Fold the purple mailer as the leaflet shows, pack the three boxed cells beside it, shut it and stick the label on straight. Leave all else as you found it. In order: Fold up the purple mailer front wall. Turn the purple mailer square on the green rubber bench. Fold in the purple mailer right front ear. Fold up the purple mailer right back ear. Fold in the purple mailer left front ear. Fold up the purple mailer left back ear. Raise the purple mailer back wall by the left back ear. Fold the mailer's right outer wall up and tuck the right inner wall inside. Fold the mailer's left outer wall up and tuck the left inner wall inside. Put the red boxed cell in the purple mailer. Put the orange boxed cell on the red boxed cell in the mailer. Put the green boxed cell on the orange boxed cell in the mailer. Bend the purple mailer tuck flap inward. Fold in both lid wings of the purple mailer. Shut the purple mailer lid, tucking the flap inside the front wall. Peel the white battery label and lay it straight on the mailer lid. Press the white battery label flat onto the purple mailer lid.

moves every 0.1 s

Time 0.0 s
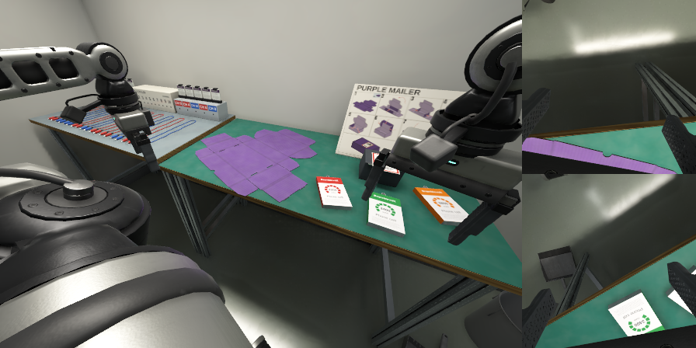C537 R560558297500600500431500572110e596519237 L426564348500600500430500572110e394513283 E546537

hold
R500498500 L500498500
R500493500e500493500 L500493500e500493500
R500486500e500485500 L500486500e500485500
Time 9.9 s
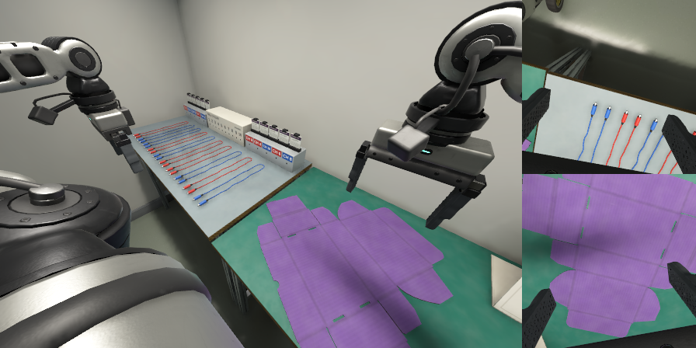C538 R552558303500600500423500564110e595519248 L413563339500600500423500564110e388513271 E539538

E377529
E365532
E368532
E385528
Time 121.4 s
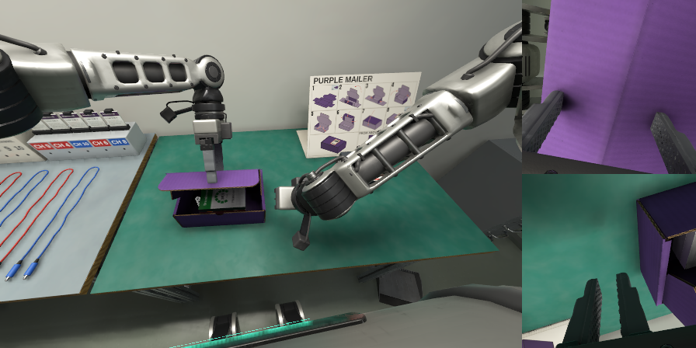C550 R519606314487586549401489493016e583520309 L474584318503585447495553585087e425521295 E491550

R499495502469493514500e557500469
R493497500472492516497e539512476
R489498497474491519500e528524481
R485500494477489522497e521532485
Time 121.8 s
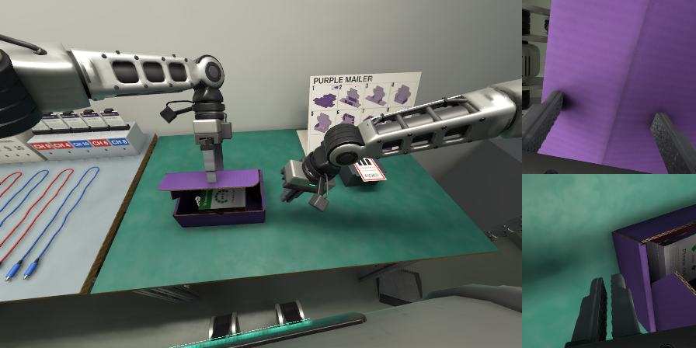C550 R517604314458591502409458493000e603524297 L474584318503585447495553585087e425521295 E491550

R482502492480488526500
R480503491483489529500
R479503491486490530500
R479503492489492525500
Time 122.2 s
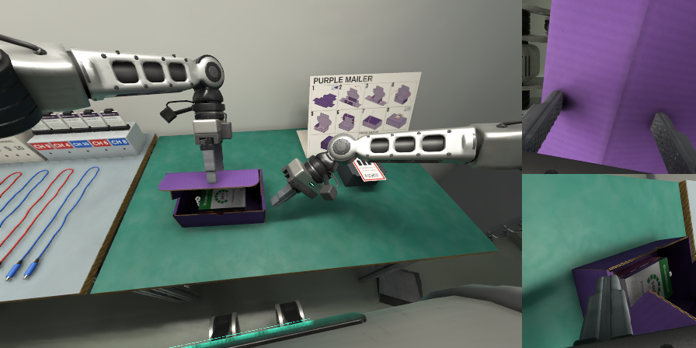C550 R508606310427564474435424495000e607540293 L474584318503585447495553585087e425521295 E491550

R479504495493495516500
R482508496497497508500
R490512497
R496511499
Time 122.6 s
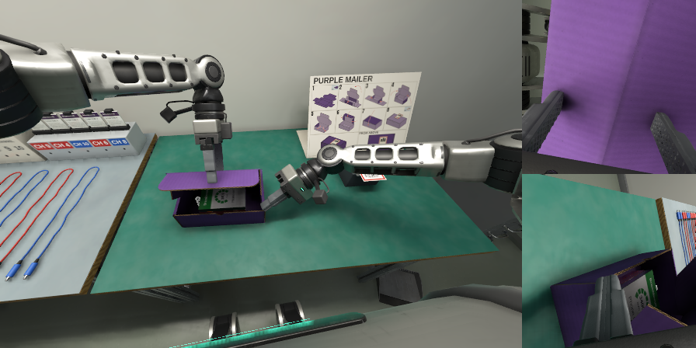C550 R502609309422554469444417496000e603550294 L474584318503585447495553585087e425521295 E491550

hold
hold
hold
L500507498511500501497
L500513496522500502493e476479488
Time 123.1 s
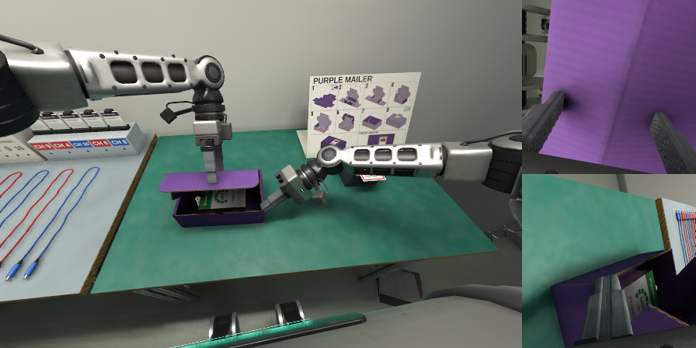C550 R502609309422553469445417496000e602550294 L474584318503586449494551586085e423520294 E491550

L499513496527500501500
L499512500526500501492
L499511503524500501500
L499511507521500502493
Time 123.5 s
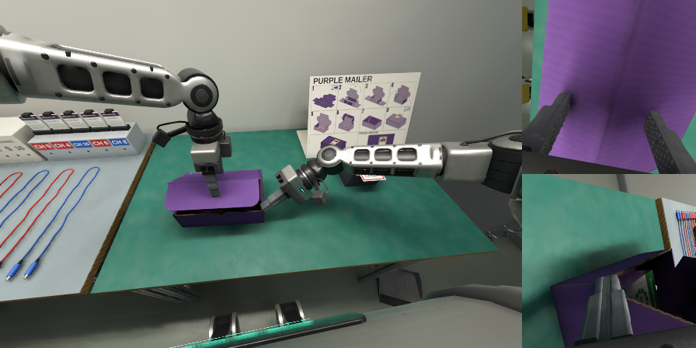C550 R502609310422554469445417496000e602550295 L474590317501599489494511599073e414512290 E491550

L499511510518500502500
L499512512515500501495e500493498
L499512513510500500500
L499513513
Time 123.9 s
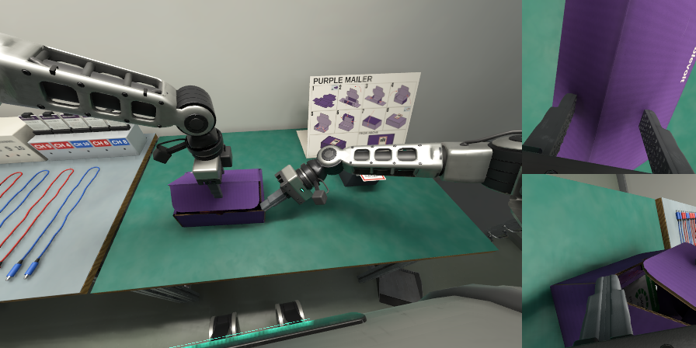C550 R502609310421554469445417496000e602550295 L474594319500600509494491599062e414509289 E491550

L499515510
L499516507
L499516503506499501500
L499516500513499502500
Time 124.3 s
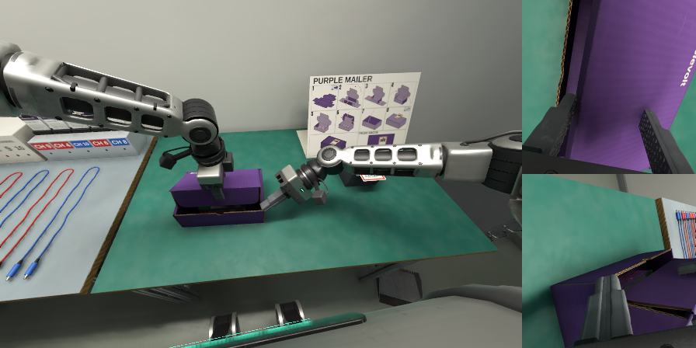C550 R502609309422554469445417496000e602550295 L474600321499599512494488599062e415512290 E491550

L499514497518500502500
R501504500 L499513494518500501500
R506500500 L500511489509500500500e505500502
R513495501502500497500 L500509486498500500500e505502502
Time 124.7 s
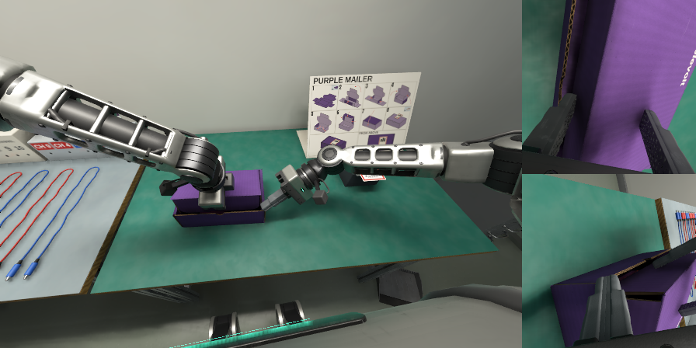C550 R503609309421553469445417496000e603550294 L474605317499594533494467594063e417511290 E491550

R520492503508500491500 L501509484492500501500
R520488504515500486500 L501511485491499500500
R520488504519500482500e510460499 L500513489493499500500
R518489504517499484500 L500512493495500500500
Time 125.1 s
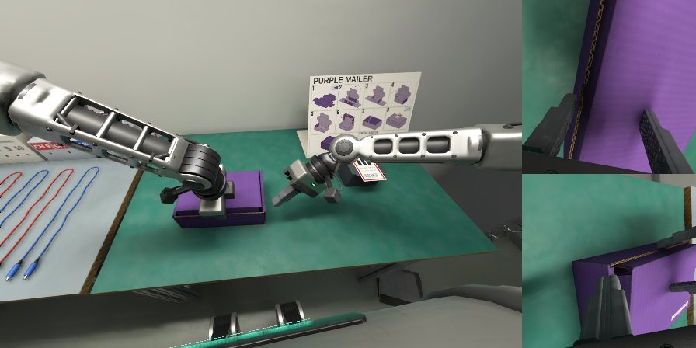C550 R511605311433572481430431481000e608537292 L474609312498597524494476597062e417514291 E491550

R510494503 L500507496
R503499501502500497500 L500503498
hold
hold
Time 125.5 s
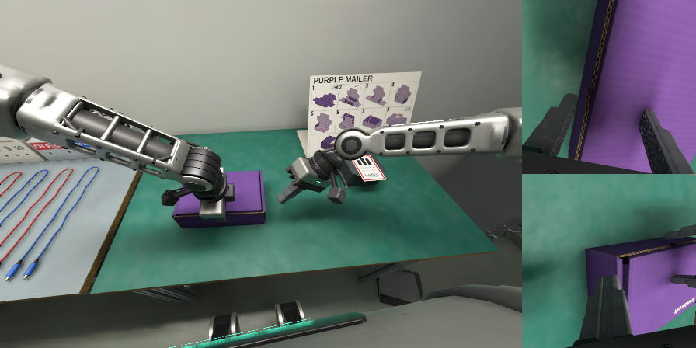C550 R514603311439578487425438476000e609533292 L474610311498597522494478597062e417514291 E491550

R500500500 L500500500500500500500
hold
hold
hold
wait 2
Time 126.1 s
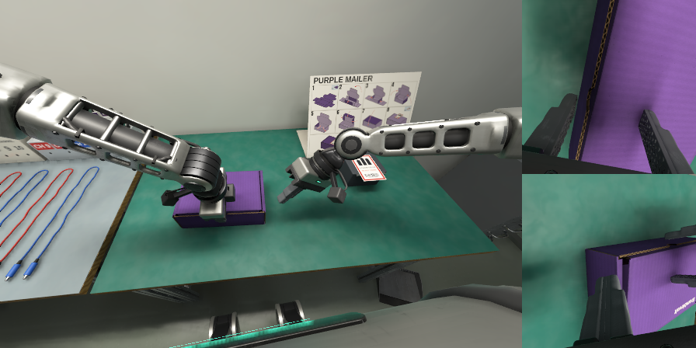C550 R514603312439578487425438476000e609533292 L474610311499597522494478597062e417515291 E491550

R501499500502500499500 L500501500499500500500
R504497500504501497500 L499503499
R511493502510500491500 L499506499499500500500
R518489505517499485500 L499509499
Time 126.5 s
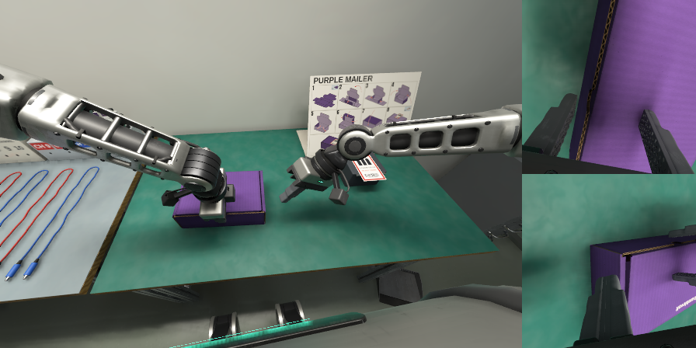C550 R516601312444583493421445472000e610530291 L474611311499598521494478597062e417515291 E491550

R521486506520500482500 L500507499
R521486507519500482500
R513491505512500489500
R504497502504500496500
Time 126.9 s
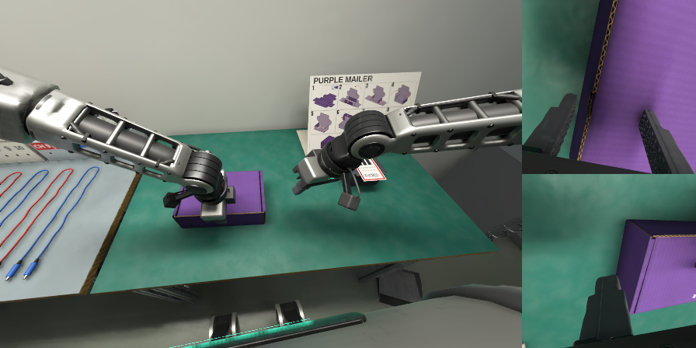C550 R524596314464592515412473461000e611524290 L474613311499598522494478597062e418516292 E491550

hold
hold
R503500512510496490508 L499486499499500500500
R505499524520493481510e476487522 L497472499499500500494
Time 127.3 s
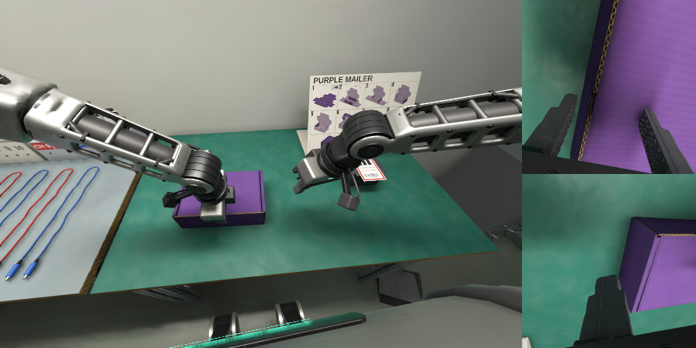C550 R525596316470593520412481458002e609523292 L474611310498598521494479598062e417515291 E491550

R505496529524492477500e469485526 L489468501499500498500
R505495529524492477505e465488525 L480473501497501497486
R505495529524492477500 L467479501496501495500
R505494529524492477505 L456484501495501493486
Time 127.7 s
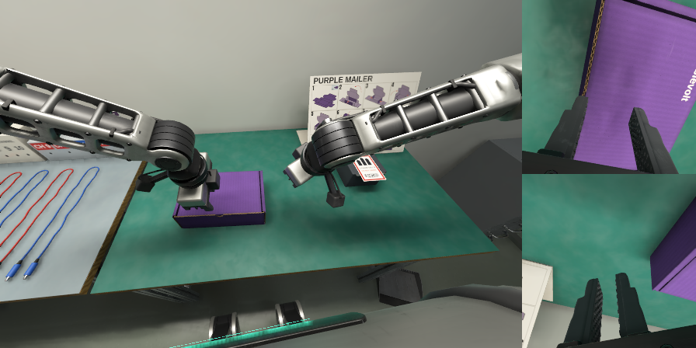C550 R527594327494588547417522449015e595518303 L468600311502598518494482598042e405508282 E491550

R504493528524492477500 L450487501494501492500e446510455
R503492527524492478505e467504516 L449488501494501492486e450521453
R503492527524492478500e475516513 L449488501494501492500
R505492525523492478505 L448488501494501492486
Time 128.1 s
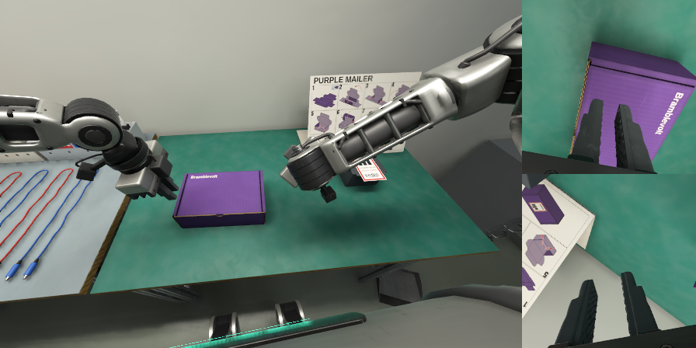C550 R528591340513564576438565456025e581520310 L447593311514599510493491599014e384514262 E491550

R506493523522492479500e482514508 L449487502495501492500
R505492521521491480504e493520504 L453488501495502493500
R507493518520491481500e502523501 L471493501497501496500
R510493516519491482503e506520499 L490498501
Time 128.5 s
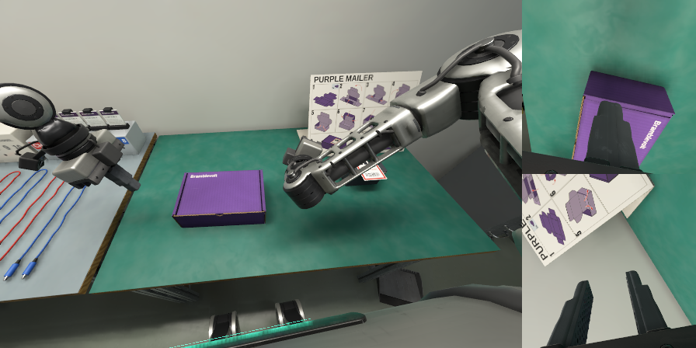C550 R531586350517527595472593478034e578527312 L425587312526597502494500600000e377518250 E491550

R513493512517491484500e512515496 L500499501500501500500e500498501
R516496508514491486500e520515492
R521497502511491489500e529509488 L500501500
R526499496507490491500e539506481
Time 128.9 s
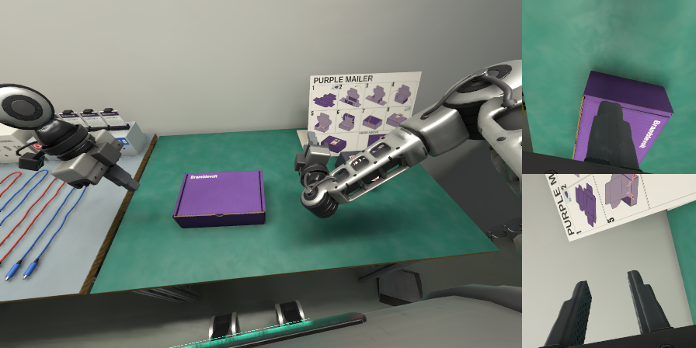C550 R538585353507504600494600497037e586533308 L425588312526596501495500600000e376518250 E491550

R534502487502490495500e556504468
R542505480497490498503e567501452
R544505477495490500500e566497440
R543504476494490501500e560496427
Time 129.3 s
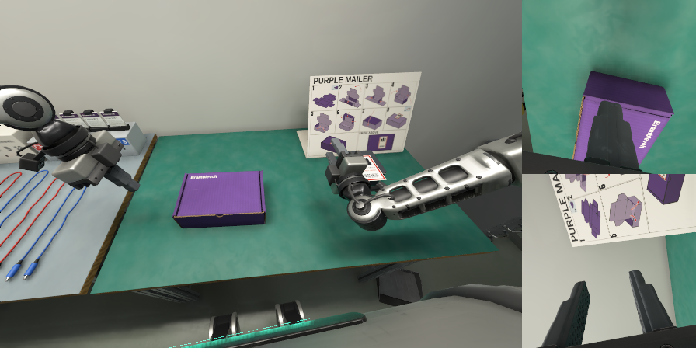C550 R555587346492506600500600494040e611534289 L425588312526597501495500600000e376518250 E491550

R542504476493491501500e552498415
R541504477494491501500e540501407
R541505477494491501500e526502406
R545506474493490501500e512492415 Le500500500
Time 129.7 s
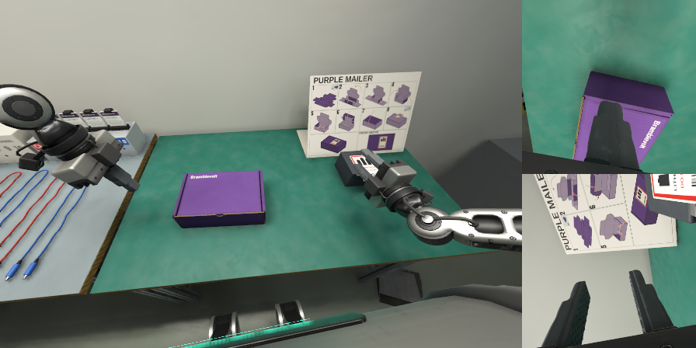C550 R570588337480514597500599486040e629534251 L425588312526596501495500600000e376518250 E491550

R549507472492490500500e503478434 Le500501500
R551507472492490499500e497470458
R542506476493491500500e496471480
R523504486
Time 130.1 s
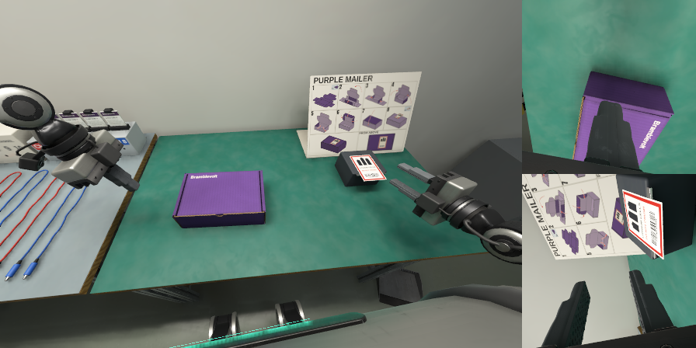C550 R593591324466526590503596474040e629522230 L425588312526597501495500600000e376518250 E491550

hold
R499499501500500500500
hold
R499500500
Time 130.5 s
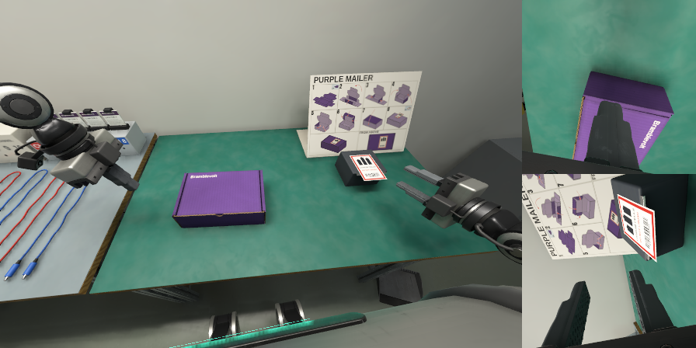C550 R595591323465527590503596473040e628521230 L425588312526597501495500600000e376518250 E491550

R499504501500500501497
R499515506500500501497
R499527511
R499531513
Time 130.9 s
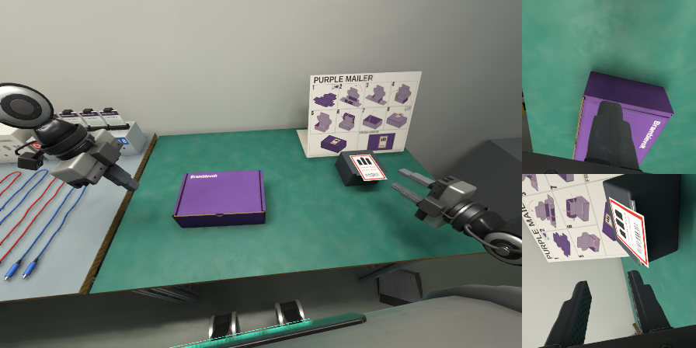C550 R595597325464526590502596473037e629524236 L425588312526597501495500600000e376518250 E491550

R499530513500501499497
R499525513
R499520515
R499513516
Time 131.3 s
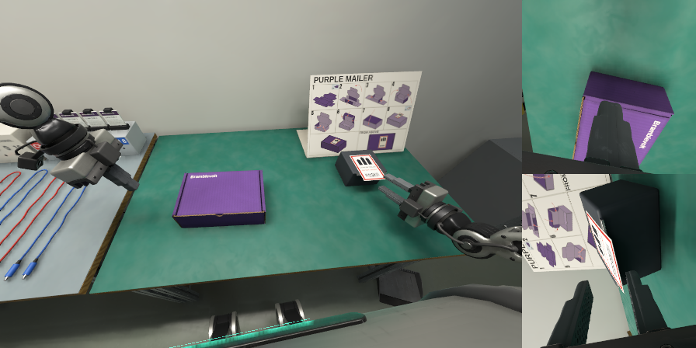C550 R594608332465526590503596473034e629531249 L425588312526597501495500600000e376518250 E491550

R498508517500501500497
R498504518
R499502516500500500500
R500501509
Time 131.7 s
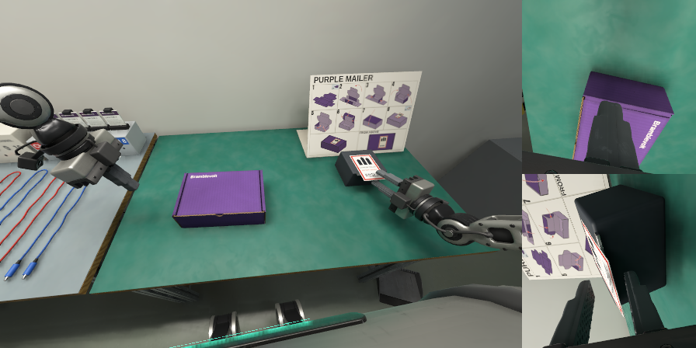C550 R593611339465526590503596473031e628535255 L425588312526597501495500600000e376518250 E491550

hold
hold
R499500500500500500497
hold
